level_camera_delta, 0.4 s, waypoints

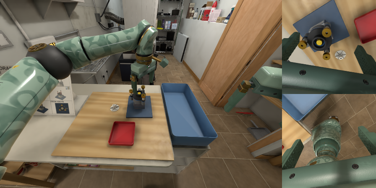R 310 210 155, 0 100 0, 88 0 -47, 110. L 12 270 379, 0 100 1, -66 1 -75, 110. Camera 494, 0 65 76, 100 0 0

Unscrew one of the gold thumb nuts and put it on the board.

R500500500 L500516503500485501460
